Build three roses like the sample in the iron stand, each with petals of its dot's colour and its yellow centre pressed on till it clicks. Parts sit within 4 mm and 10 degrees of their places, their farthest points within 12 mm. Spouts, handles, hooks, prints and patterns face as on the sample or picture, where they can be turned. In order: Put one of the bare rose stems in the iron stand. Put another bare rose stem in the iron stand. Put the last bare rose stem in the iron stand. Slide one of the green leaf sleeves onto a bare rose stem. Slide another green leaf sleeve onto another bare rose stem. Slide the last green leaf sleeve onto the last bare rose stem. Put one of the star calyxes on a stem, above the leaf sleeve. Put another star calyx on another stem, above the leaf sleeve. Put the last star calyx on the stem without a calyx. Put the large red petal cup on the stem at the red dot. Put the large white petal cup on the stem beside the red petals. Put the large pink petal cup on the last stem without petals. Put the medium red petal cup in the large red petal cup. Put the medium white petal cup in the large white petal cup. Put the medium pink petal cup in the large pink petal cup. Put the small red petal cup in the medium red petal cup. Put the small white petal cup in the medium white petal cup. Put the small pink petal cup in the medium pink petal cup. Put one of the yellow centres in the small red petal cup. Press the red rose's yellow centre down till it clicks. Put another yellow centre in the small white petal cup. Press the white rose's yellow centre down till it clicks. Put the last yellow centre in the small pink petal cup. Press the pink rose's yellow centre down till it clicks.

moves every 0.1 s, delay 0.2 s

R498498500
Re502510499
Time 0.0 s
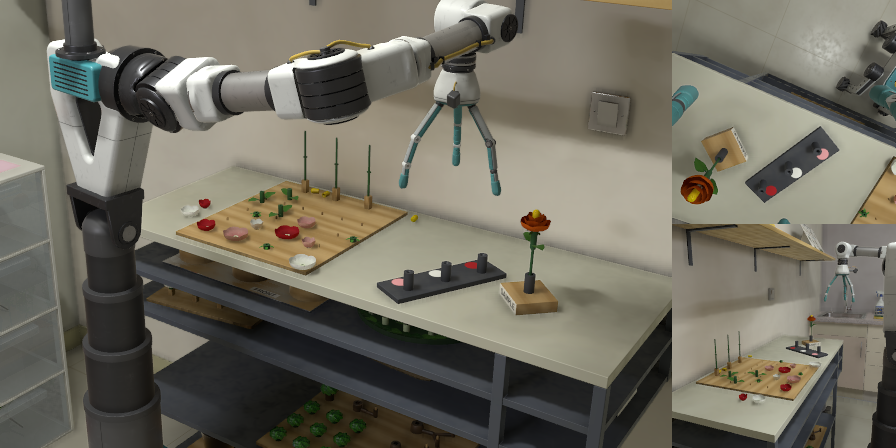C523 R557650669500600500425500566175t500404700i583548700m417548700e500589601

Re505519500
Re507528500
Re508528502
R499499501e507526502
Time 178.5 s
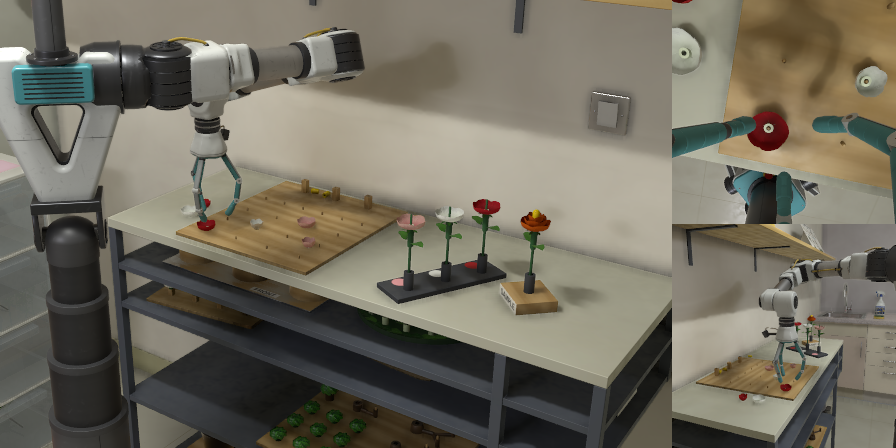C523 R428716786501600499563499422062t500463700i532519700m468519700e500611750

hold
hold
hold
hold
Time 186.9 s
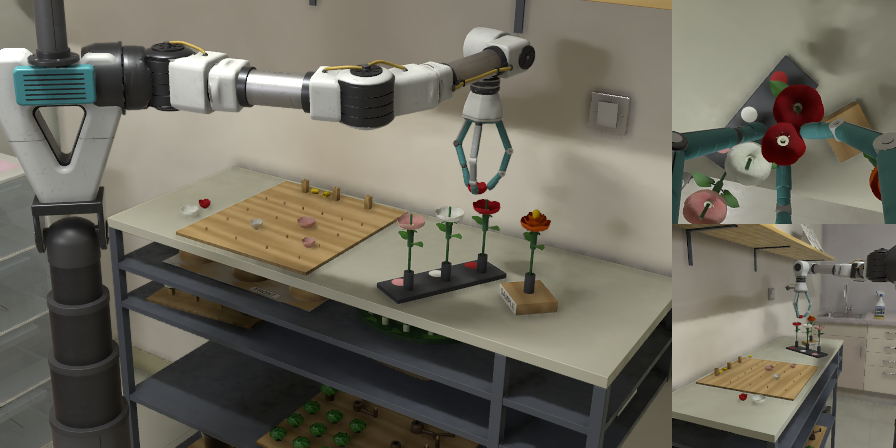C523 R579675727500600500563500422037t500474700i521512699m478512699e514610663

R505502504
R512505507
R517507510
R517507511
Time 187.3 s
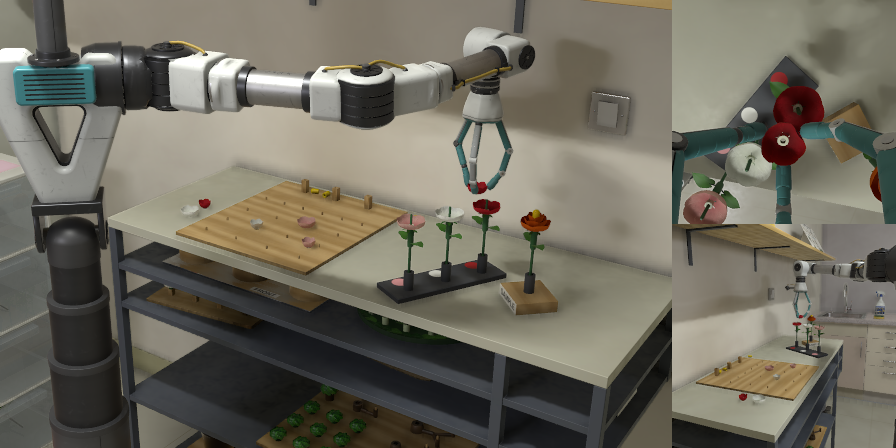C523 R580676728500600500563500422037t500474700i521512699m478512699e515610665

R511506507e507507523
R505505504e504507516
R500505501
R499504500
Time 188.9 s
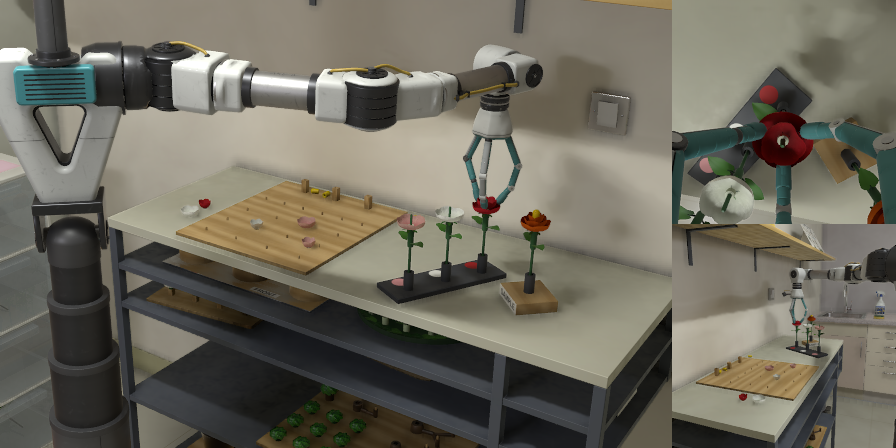C523 R585685731500600500563500422038t500474700i522513699m478512699e516613670

Rt500495500i505503500m495503500
hold
hold
hold
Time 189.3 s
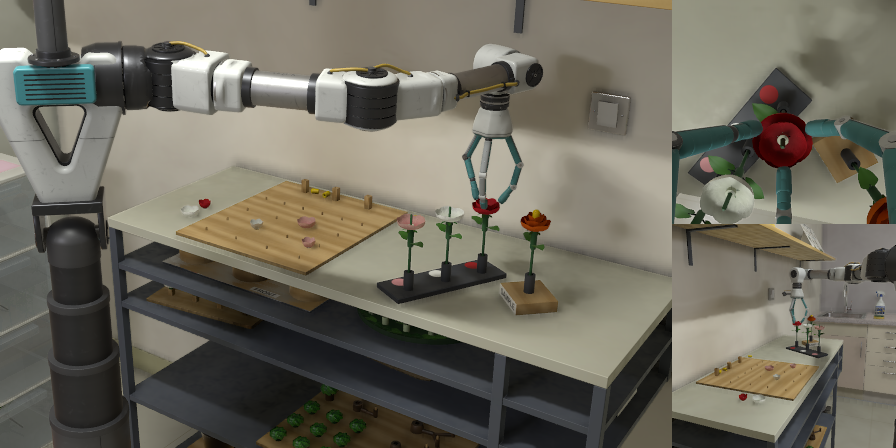C523 R585684730500600500563500422049t500469700i527516700m473516699e516613670

hold
hold
hold
hold
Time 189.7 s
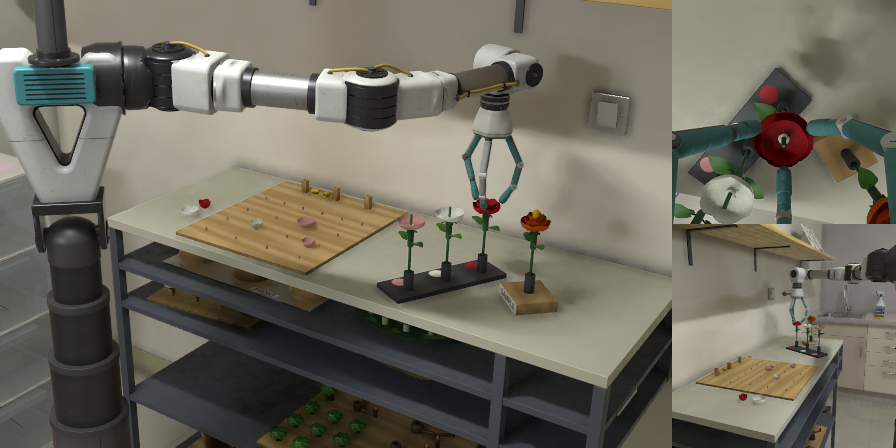C523 R585684730500600500563500422050t500469700i527516700m473516699e516613670

hold
hold
hold
R498492500t500497500i503501500m497502500
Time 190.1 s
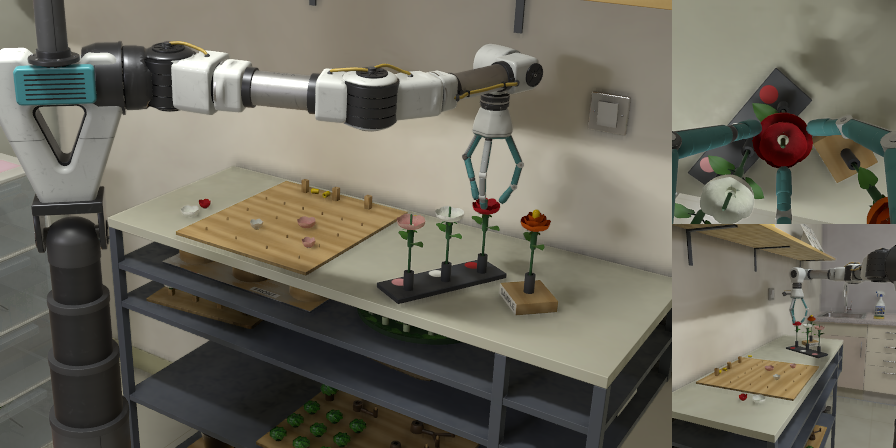C523 R585684730500600500563500422050t500469700i527516700m473516699e516613670

R497486501
R491481504i502501500m498501500
R482481508
R467488515e499501495
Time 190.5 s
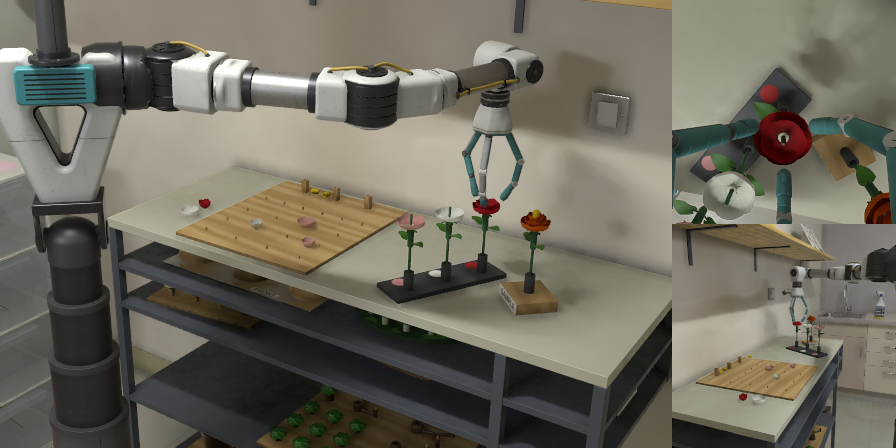C523 R584681731500600500563500422055t500466700i530517700m470517699e516611670

R453498522e498505492
R443507528
R437512531
R435514531
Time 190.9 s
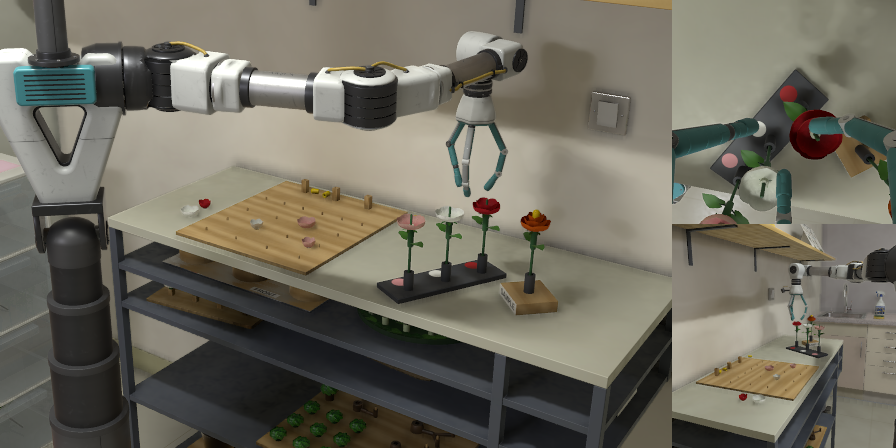C523 R569680738501600500563499422055t500466700i530517700m470517699e515612666

R433515531
R434515532
R434515532
R434515532
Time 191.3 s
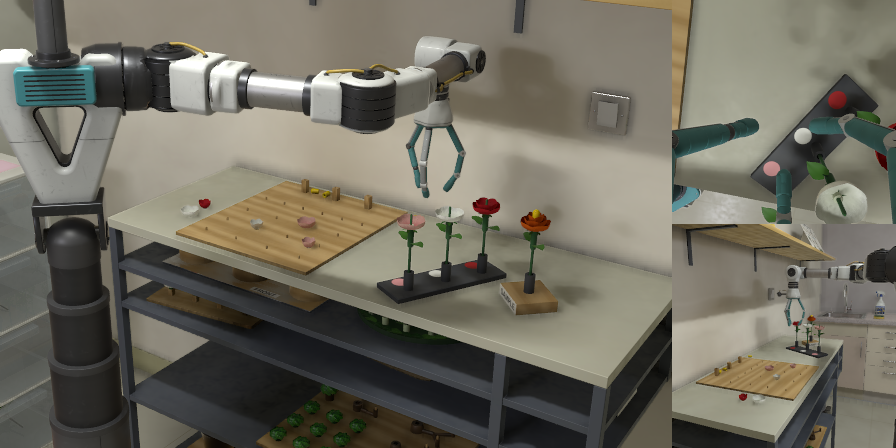C523 R548685749501600500563499422055t500466700i530517700m470517699e515612664

R434515531
R434515531
R434515532
R434515532
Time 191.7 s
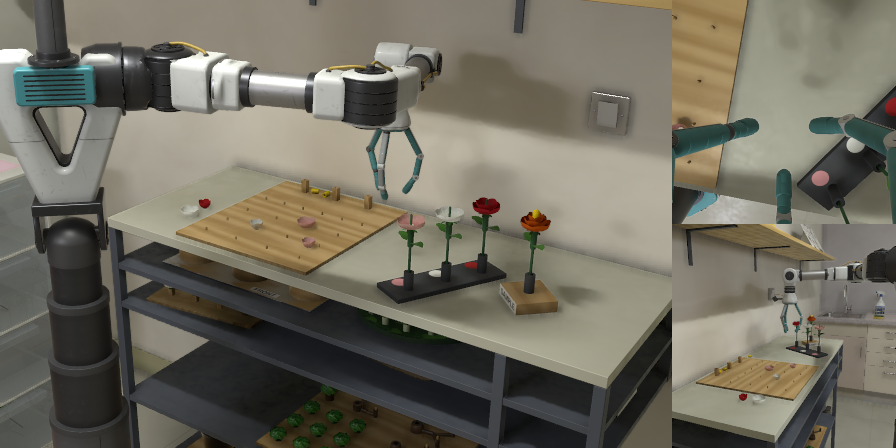C523 R529690758501600500563499422055t500466700i530517700m470517699e516611669

R434515531
R434515531
R434515531
R435515531
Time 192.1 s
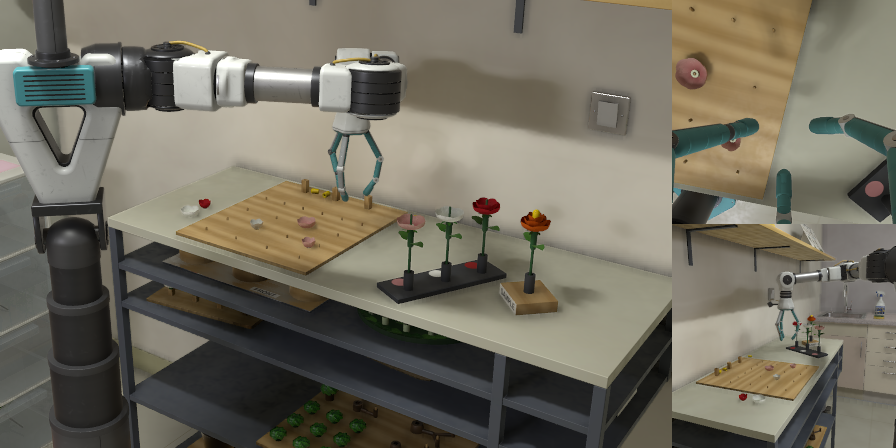C523 R507696768501600500563499422055t500466700i530517700m470517699e518610681

R435515531
R435515531
R434515531
R434515531
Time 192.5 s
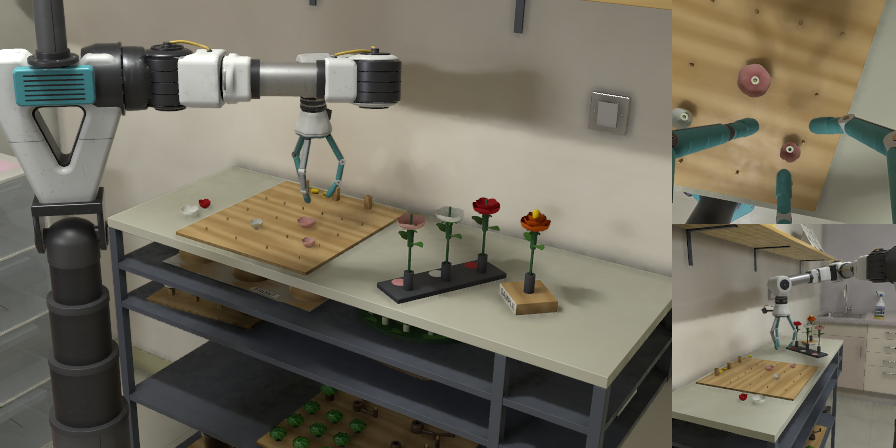C523 R483702780501600500563499422055t500466700i530517700m470517699e519610699

R434514530
R435515530
R435514530
R435515530e474497567
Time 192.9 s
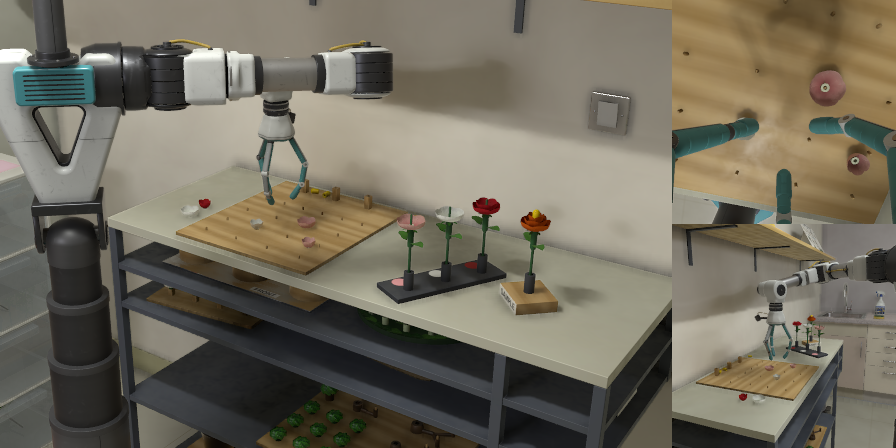C523 R464707789501600500563499422055t500466700i530517700m470517699e515612721

R435515530e469491567
R435514531
R435514530
R436514529
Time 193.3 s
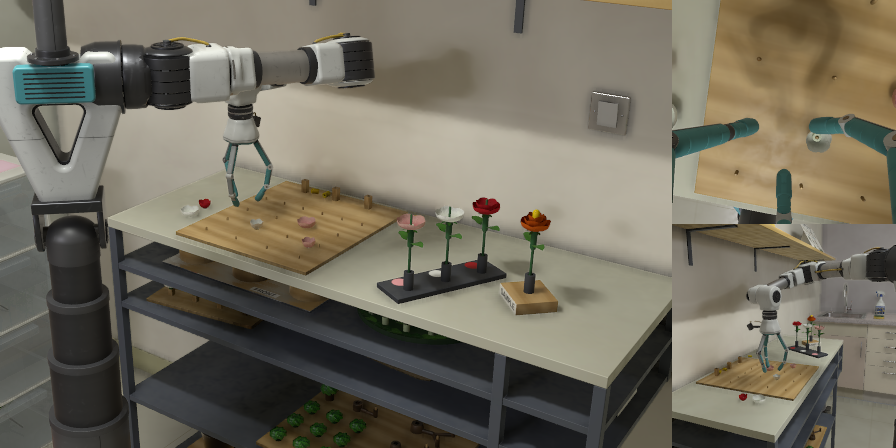C523 R439713801501600500563499422055t500466700i530517700m470517699e504611744

R439514528
R445512525
R453510521
R465507515
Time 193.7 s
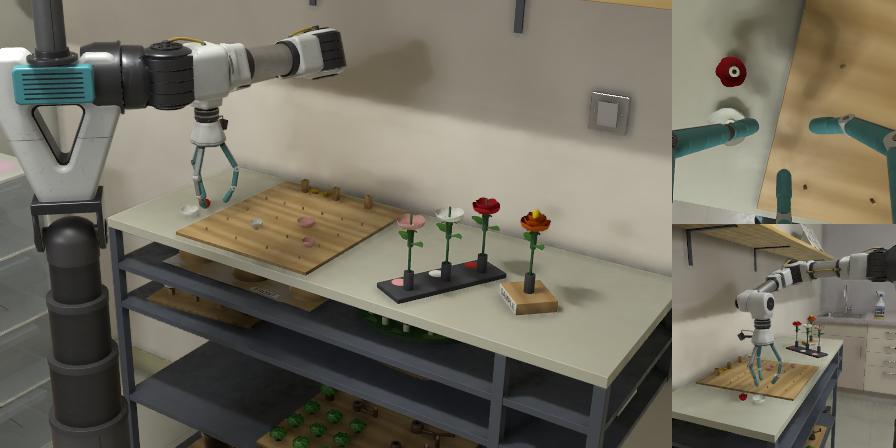C523 R420718811501600499563499422055t500466700i530517700m470517699e489613762

R476504510
R487502505
hold
hold
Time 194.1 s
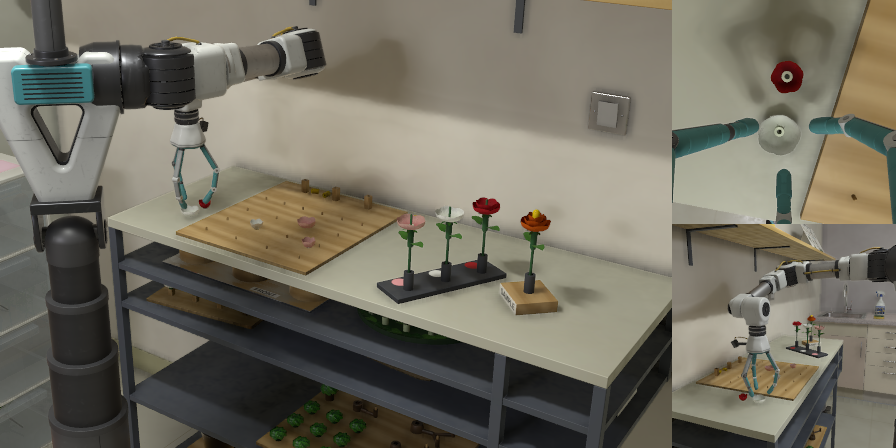C523 R412719814500600500563499422055t500466700i530517700m470517699e481615769

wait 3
R499499498
R500499497e503497498
hold
hold
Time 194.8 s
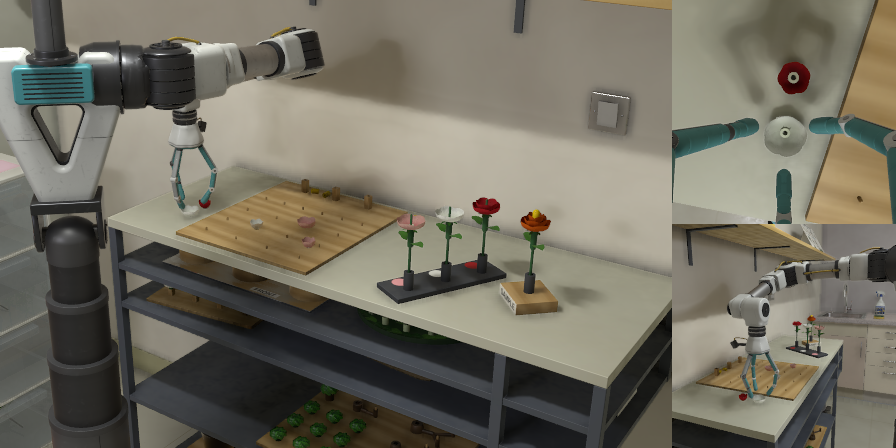C523 R412720814500600500563500422055t500466700i530517700m470517699e481615769

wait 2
R499503499
R499508498
R499512498
R499512499
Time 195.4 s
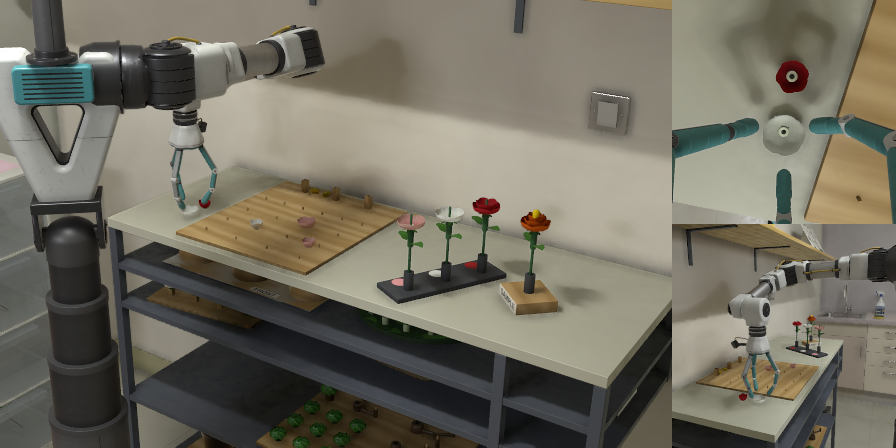C523 R412720814500600500563500422055t500466700i530517700m470517699e481615769

R499510499
R499508499
hold
R499502499
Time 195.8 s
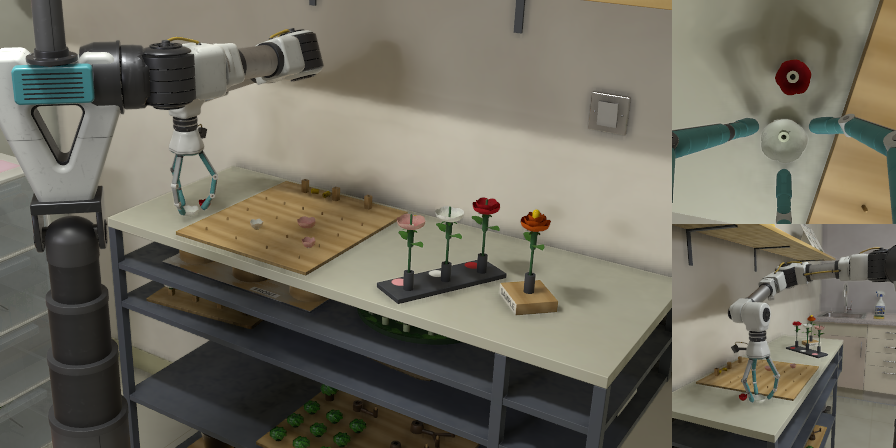C523 R412724814500600500563500422055t500466700i530517700m470517699e480617770

hold
hold
hold
Rt500503500i497499500m502499500
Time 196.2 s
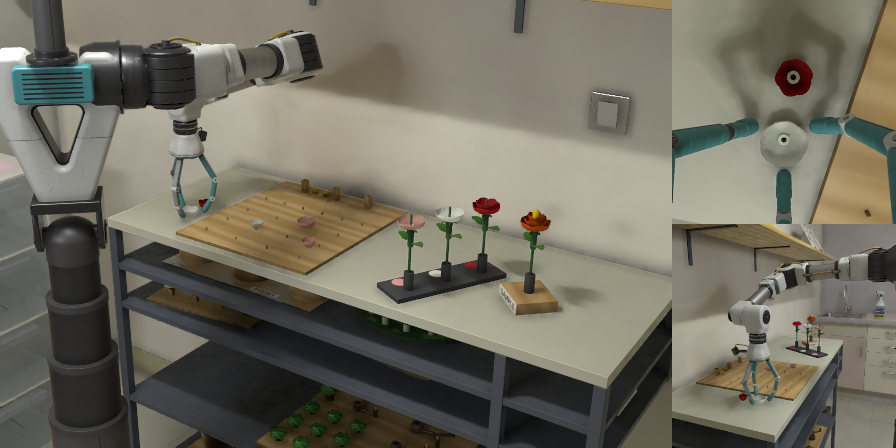C523 R412726814500600500563500422055t500466700i530517700m470517699e480617770

Rt500506500i495498500m504498500
Ri496497500m504498500
Rt500505500i496497500m504498500
Rt500501500i499499500m500499500
Rt500502500i498499500m501499500
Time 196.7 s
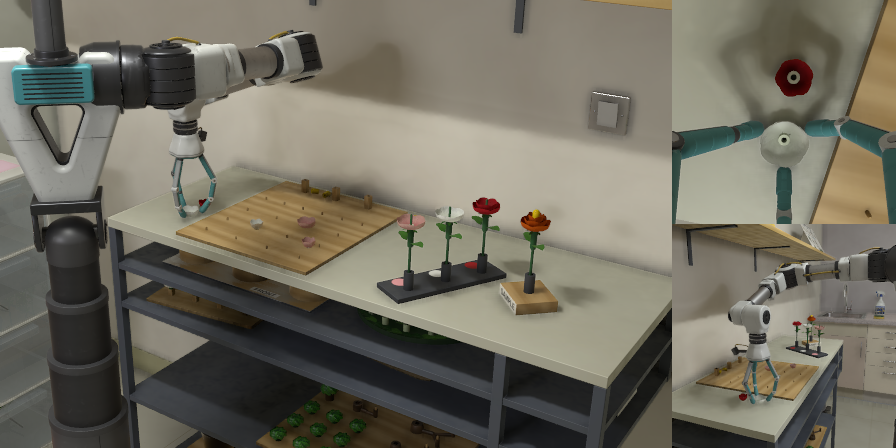C523 R412726814500600500563500422044t500473700i525514700m475515699e480617770

Rt500501500m502499500
Rt500502500i498499500
hold
Ri498499500
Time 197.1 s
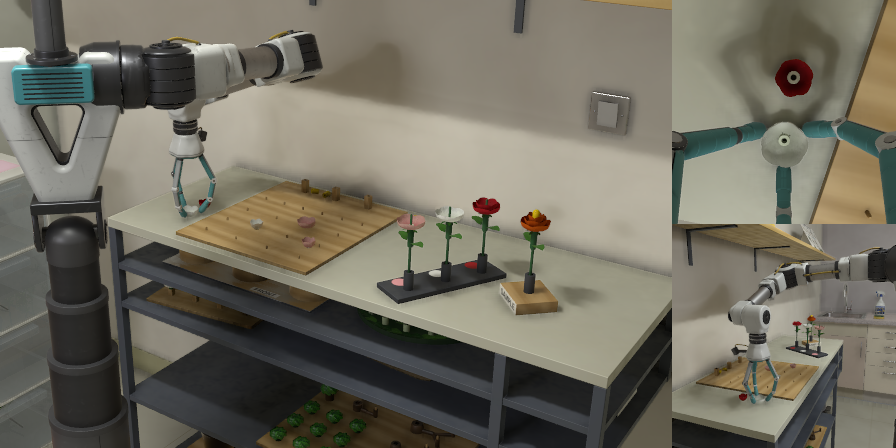C523 R412726814500600500563500422040t500474700i523513700m476514699e480617770

hold
Rm501499500
hold
R499495499
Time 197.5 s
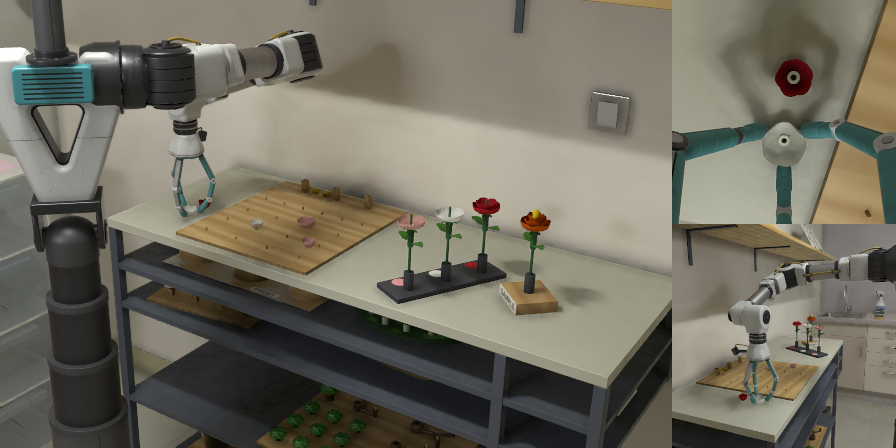C523 R412726814500600500563500422038t500475700i521512700m477513699e480617770

R499489499
R503484496
R510482491
R522481483
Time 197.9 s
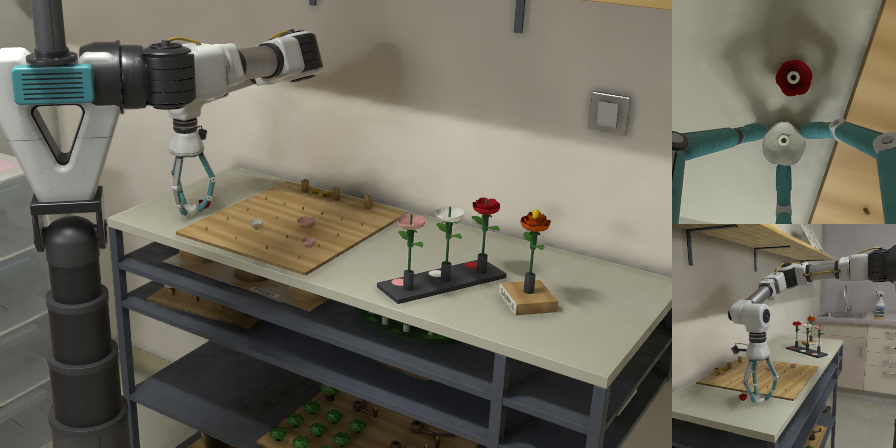C523 R412723814500600500563500422037t500475700i521512700m477513699e481616770

R534481475
R545480468
R553481462
R556481460
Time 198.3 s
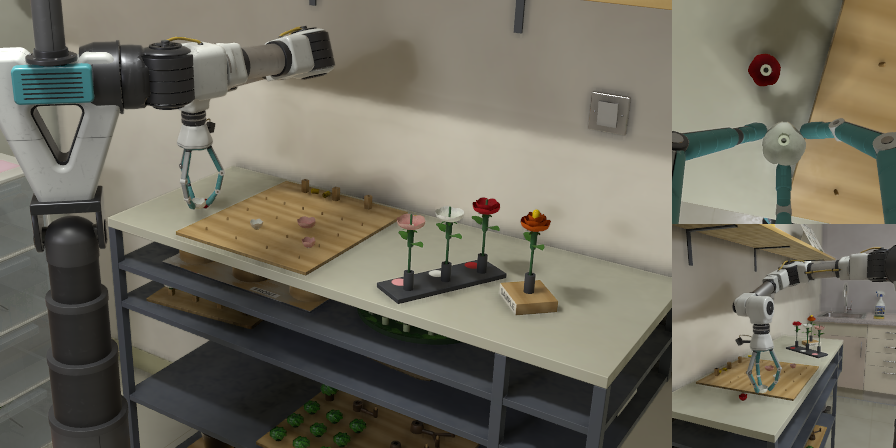C523 R422717808500600500563500422037t500475700i521512700m477513699e491613761

R556481460
R556481460
R556481460
R556481460
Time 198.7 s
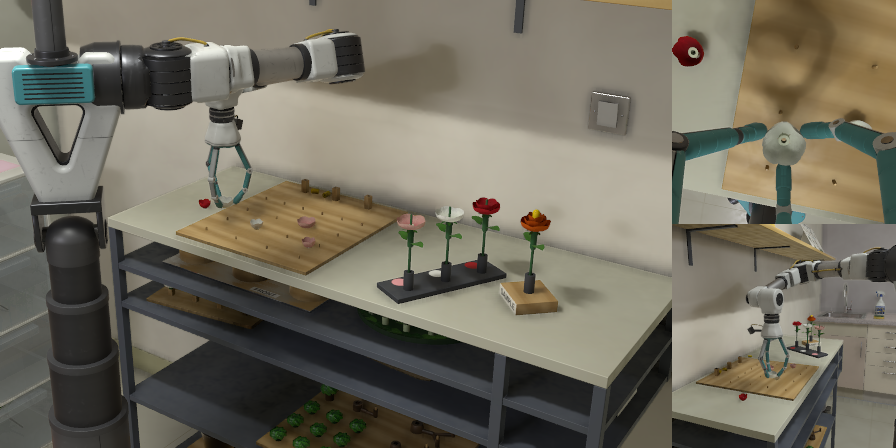C523 R441711795500600501563501422037t500475700i521512700m477513699e506612741

R556481459
R556481460
R556480460e515506420
R556481460e510509421
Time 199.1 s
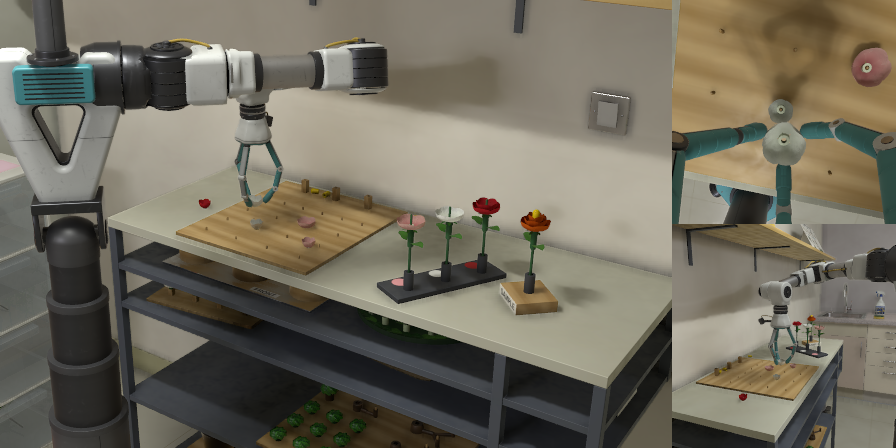C523 R460705782500600501563501422037t500475700i521512700m477513699e516612716

R556481460
R556482459
R556481460
R556481460
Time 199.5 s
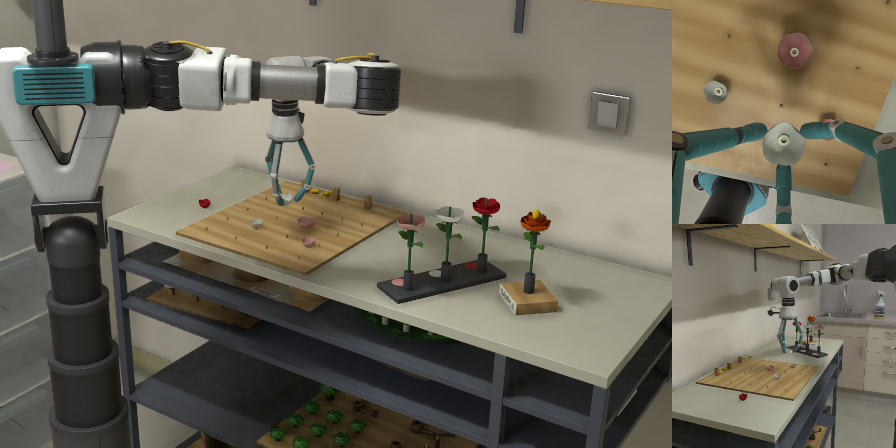C523 R480699769500600501563501422037t500475700i521512700m477513699e519614690

R556480460e488506440
R556481460
R556481460
R556481460e485500456
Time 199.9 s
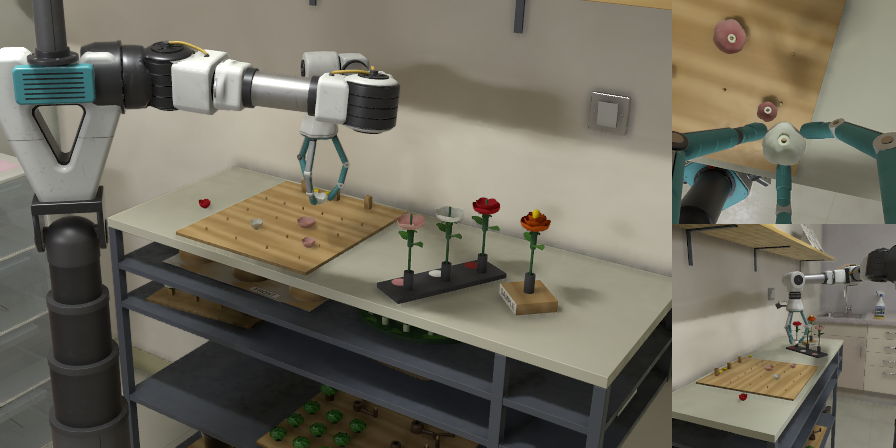C523 R501692754500600500563500422037t500475700i521512700m477513699e516616668

R556481460e485501462
R556481460
R556481461
R556481461e489496478
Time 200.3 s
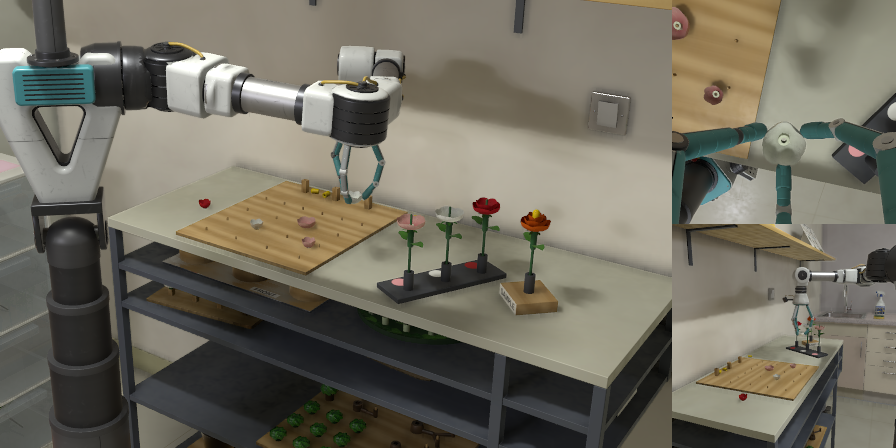C523 R521686741500600500563500422037t500475700i521512700m477513699e510616653

R556481461e491496483
R556481462e493497487
R554482462
R549483466
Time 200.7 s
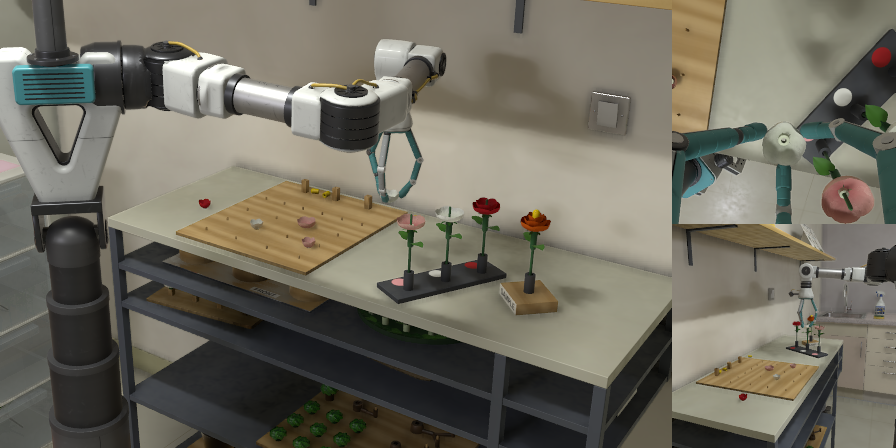C523 R537681730500600500563500422037t500475700i521512700m477513699e506615645

R542485470
R533487477
R524490484
R514493491
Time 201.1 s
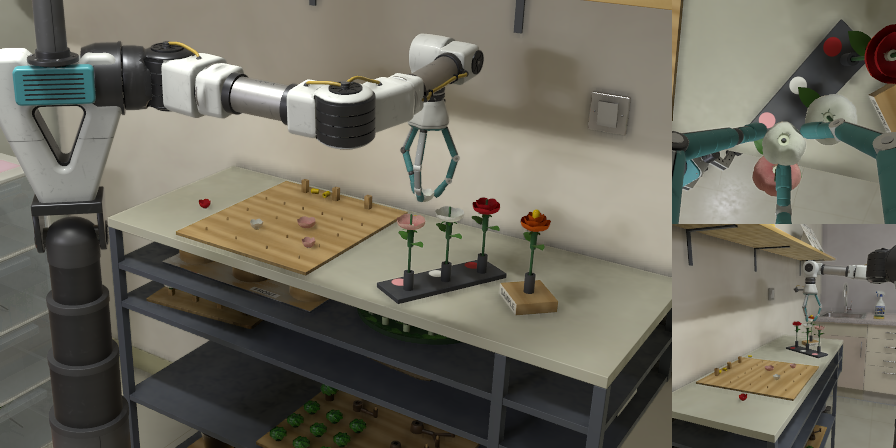C523 R553676719500600500563500422037t500475700i521512700m477513699e505612643

R506497496
R501498499
hold
hold
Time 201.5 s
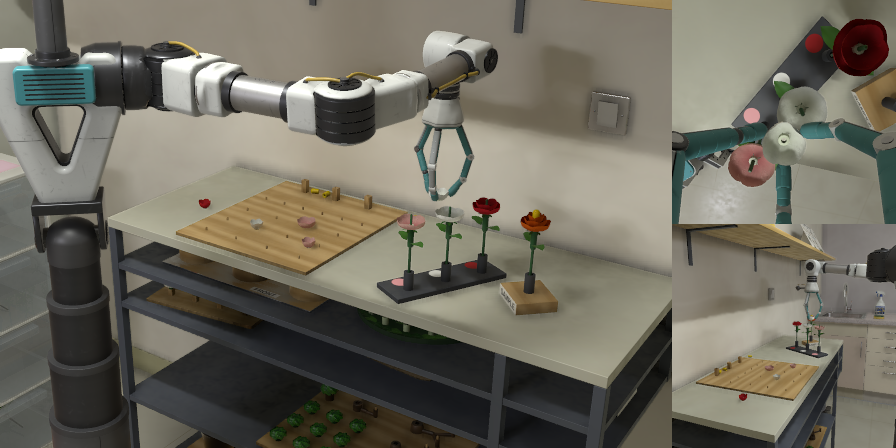C523 R557675716500600500563500422037t500475700i521512700m477513699e505611643

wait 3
R498499503
hold
R498499503
R498499502
